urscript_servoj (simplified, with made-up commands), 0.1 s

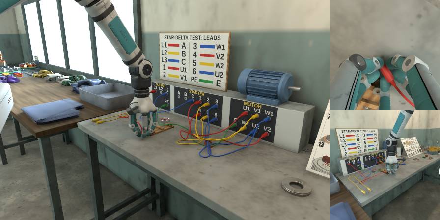R joints -19 47 97 0 36 -61, 586 179 24, 0 0 -100, 17 99 0, 23, tips 0 -18 147, 16 -5 147, 13 17 147, -12 16 147, -17 -5 147. Torso joints 701. Camera 290 -667 403, 40 86 -31, 91 -42 -1
servoj([-0.3269, 0.8201, 1.6919, -0.0017, 0.6327, -1.0708])
rq_move(217)
set_thumb([0.000, -0.018, 0.147])
set_index([0.016, -0.005, 0.147])
set_middle([0.013, 0.017, 0.147])
set_ring([-0.012, 0.016, 0.147])
set_little([-0.017, -0.005, 0.147])
set_torso([0.701])

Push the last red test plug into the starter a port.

servoj([-0.3264, 0.8156, 1.6926, -0.0009, 0.6363, -1.0717])
rq_move(214)
set_thumb([0.000, -0.020, 0.147])
set_index([0.011, -0.003, 0.147])
set_middle([0.013, 0.018, 0.147])
set_ring([-0.012, 0.018, 0.147])
set_little([-0.012, -0.003, 0.147])
